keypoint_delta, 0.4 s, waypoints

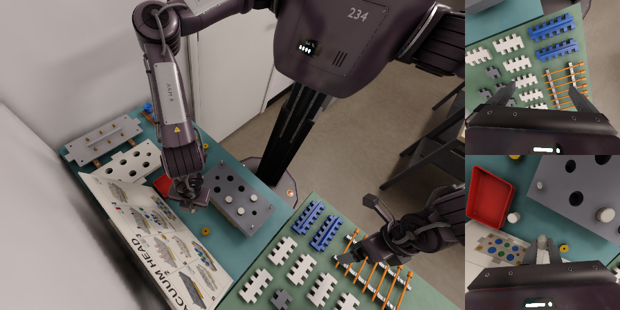R -67 665 239, 0 100 0, 98 0 -21, 20. L 385 559 99, 0 100 0, 92 0 38, 110. Base. Camera 740, 8 83 55, 100 -9 0

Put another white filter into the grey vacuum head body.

R566450529521501497481501505 L500500500500499501500500500
